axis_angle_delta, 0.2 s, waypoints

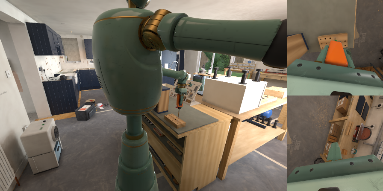R 491 -640 1329, 35 -50 -79, 47 -64 61, 0. L 437 67 1064, 0 0 -100, -35 -94 0, 42. Base. Camera -235 -637 1431, 41 85 -32, 90 -43 -1

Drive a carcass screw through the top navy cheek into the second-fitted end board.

right position: 0.0 0.0 0.0
left position: 0.0 0.0 -0.1; gripper: 3.2
